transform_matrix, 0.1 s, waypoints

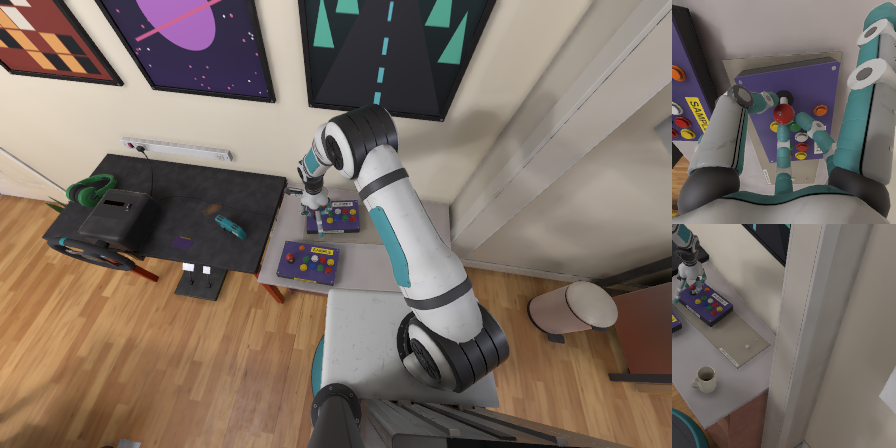R 550 300 87, 0 0 -100, 54 -84 0, 32, tips 0 -25 147, 106 -34 135, 14 19 147, -15 19 147, -103 -34 137. Camera 8 193 970, 48 3 -87, 6 -100 0
matrix: 0.841 0.541 0.001 0.550 0.541 -0.841 -0.003 0.300 -0.001 0.003 -1.000 0.087; gripper: 0.032; thumb: 0.000 -0.025 0.147; index: 0.106 -0.034 0.135; middle: 0.014 0.019 0.147; ring: -0.015 0.019 0.147; little: -0.103 -0.034 0.137

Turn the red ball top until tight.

matrix: 0.512 0.859 -0.001 0.551 0.859 -0.512 0.002 0.301 0.001 -0.002 -1.000 0.088; gripper: 0.033; thumb: 0.000 -0.024 0.147; index: 0.112 -0.036 0.131; middle: 0.015 0.019 0.147; little: -0.112 -0.036 0.130
